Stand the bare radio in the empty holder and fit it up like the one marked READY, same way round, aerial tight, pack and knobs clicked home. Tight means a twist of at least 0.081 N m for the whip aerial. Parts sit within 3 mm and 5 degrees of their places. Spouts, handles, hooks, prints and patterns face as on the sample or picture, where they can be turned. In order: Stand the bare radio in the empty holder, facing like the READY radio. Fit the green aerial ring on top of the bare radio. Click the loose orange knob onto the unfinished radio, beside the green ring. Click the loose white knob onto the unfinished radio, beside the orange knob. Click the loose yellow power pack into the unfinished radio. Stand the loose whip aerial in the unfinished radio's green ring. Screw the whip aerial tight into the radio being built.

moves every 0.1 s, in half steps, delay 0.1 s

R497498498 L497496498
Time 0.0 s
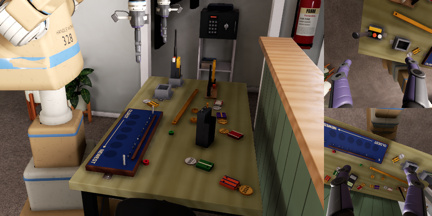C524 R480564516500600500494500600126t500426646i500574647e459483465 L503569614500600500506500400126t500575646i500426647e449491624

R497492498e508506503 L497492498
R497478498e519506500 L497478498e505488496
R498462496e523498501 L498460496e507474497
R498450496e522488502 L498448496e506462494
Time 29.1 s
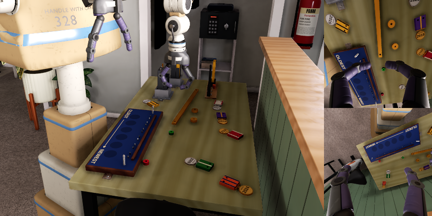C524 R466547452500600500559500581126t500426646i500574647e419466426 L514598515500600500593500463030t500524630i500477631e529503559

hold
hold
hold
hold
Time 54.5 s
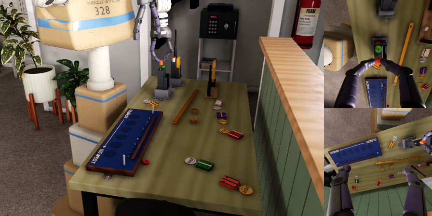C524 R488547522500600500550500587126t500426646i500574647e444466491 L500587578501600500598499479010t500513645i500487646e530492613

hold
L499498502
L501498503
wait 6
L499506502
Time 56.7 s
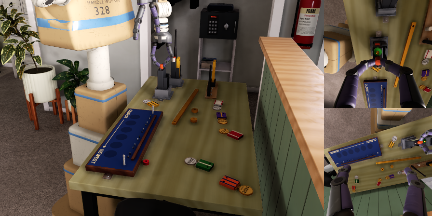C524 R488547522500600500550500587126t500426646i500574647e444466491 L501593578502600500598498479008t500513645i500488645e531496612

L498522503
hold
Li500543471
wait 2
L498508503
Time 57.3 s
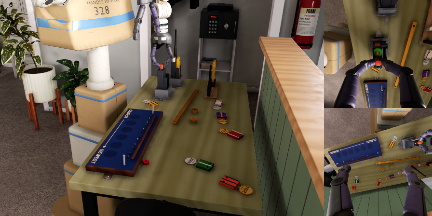C524 R488547522500600500550500587126t500426646i500574647e444467491 L501594578502600500598498479008t500513645i500488644e531497612

L498500503
L498492503
L498486503
L496486502i500543469
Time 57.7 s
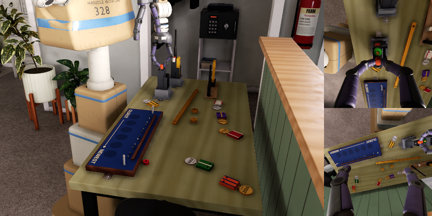C524 R488547522500600500550500587126t500426646i500574647e444467491 L501593578501600500598499479008t500513645i500488645e531496612

hold
hold
hold
hold
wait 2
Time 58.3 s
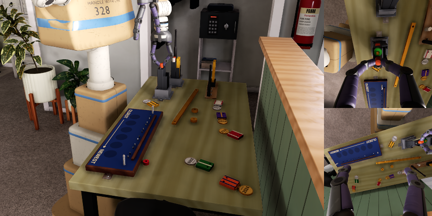C524 R488547522500600500550500587126t500426646i500574647e444466491 L501592578501600500598499479008t500513645i500488645e531495612

L499502502t500483492i500525487
L499506502t500499500i500501500
L499506502t500502500i500498500
L497500501t500503499i500496500
Lt500505499i500494500
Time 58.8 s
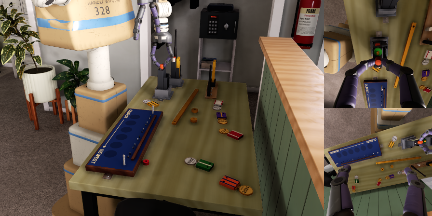C524 R488547522500600500550500587126t500426646i500574647e444466491 L501593578501600500598499479012t500515646i500486646e531496612

L499494502t500506500i500493501
L502480501500502500500t500504501i500495501
L509466504500506500500
L541468507500518500500
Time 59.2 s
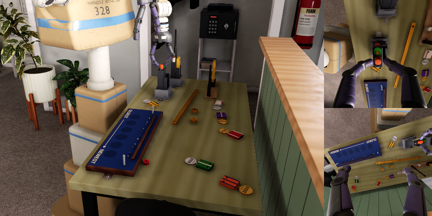C524 R488547522500600500550500587126t500426646i500574647e444466491 L501591578501600500598499479025t500521645i500480646e531495613

L574478510500530500500
L597492513502538501500
L607504515500542500500e517496551
L609514516500544500500
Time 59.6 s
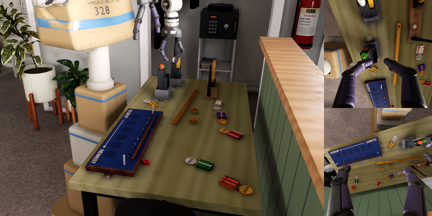C524 R488547522500600500550500587126t500426646i500574647e444466491 L515587579501600500592499461026t500522646i500479646e534492622

L607518515500546500500
L604522513500544500500
L599528512499542497500
L595544512499542497500
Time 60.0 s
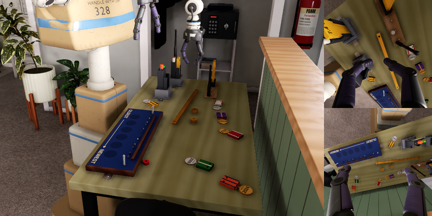C524 R488547522500600500550500587126t500426646i500574647e444466491 L537591582499600501576501435026t500522646i500479646e536494629

L581558512499538497500e508552488
L559574508498530499500e506570483
L537584505498524499500e501578479
L515572503499514497500e499564483
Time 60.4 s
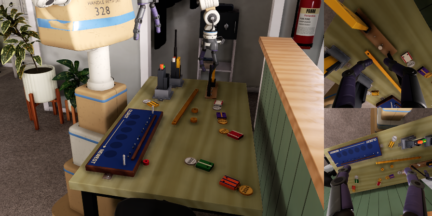C524 R488547522500600500550500587126t500426646i500574647e443466491 L555603585499600500556501417026t500522646i500479646e538503628

L503552499499508497500e496550488
L494526498e499530490
Le499514494
L496498500
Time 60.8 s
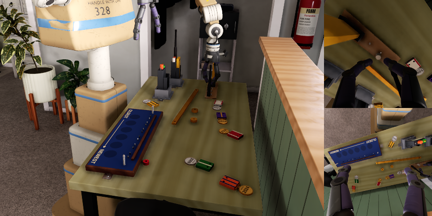C524 R488547522500600500550500587126t500426646i500574647e443466491 L558615585500600500550501413026t500522646i500479646e538513626

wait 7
L496496500
hold
hold
hold
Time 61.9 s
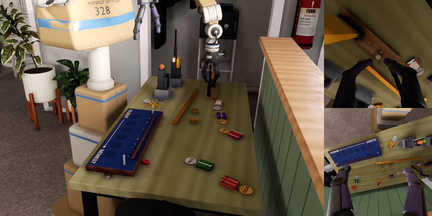C524 R488547522500600500550500587126t500426646i500574647e444466491 L557615585500600500550500414026t500522646i500479646e538514626

L496512500
L494528498
L496534500
L497530501
L497516501
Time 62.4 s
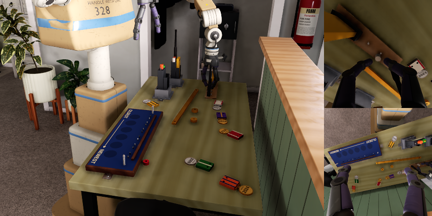C524 R488547522500600500550500587126t500426646i500574647e444466491 L557620584500600500550500413026t500522646i500479646e537517624

L496504502
hold
hold
hold
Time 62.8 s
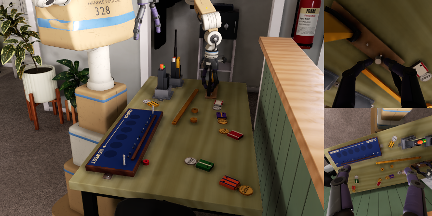C524 R488547522500600500550500587126t500426646i500574647e444466491 L557623584500600500550500413026t500522646i500479646e537519624

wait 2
Lt500495500i500505500
hold
Lt500495500
Lt500495500i500505500
Lt500495500i500505500
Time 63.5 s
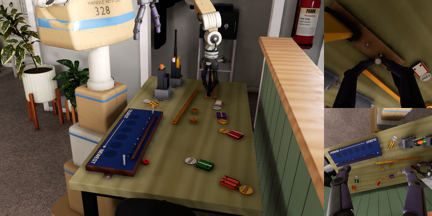C524 R488547522500600500550500587126t500426646i500574647e444466491 L557623584500600500550500414016t500516646i500484646e537519624

Lt500495500i500505500
Lt500497499i500505498
Lt500493496i500512494
Lt500488494i500519491
